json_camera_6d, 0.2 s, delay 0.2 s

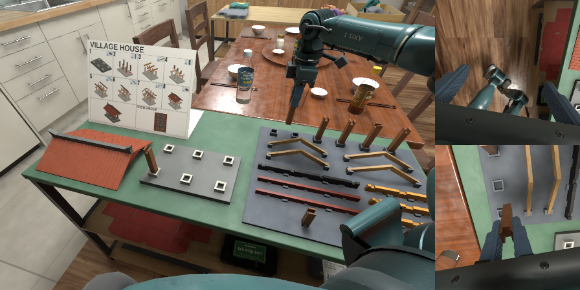R 237 -135 637, 0 73 68, -15 67 -73, 15. L -447 76 240, -1 73 68, 48 -60 64, 110. Base. Head -26 43. Camera 498, 0 -73 -68
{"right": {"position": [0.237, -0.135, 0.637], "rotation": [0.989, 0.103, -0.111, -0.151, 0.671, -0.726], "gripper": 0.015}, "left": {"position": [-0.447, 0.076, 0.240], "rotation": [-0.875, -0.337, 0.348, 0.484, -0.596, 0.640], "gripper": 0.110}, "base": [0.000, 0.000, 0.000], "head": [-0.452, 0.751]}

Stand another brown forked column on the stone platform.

{"right": {"position": [0.161, -0.123, 0.630], "rotation": [0.990, -0.092, 0.107, 0.141, 0.673, -0.726], "gripper": 0.000}, "left": {"position": [-0.447, 0.076, 0.240], "rotation": [-0.875, -0.337, 0.348, 0.484, -0.597, 0.640], "gripper": 0.110}, "base": [0.000, 0.000, 0.000], "head": [-0.451, 0.751]}
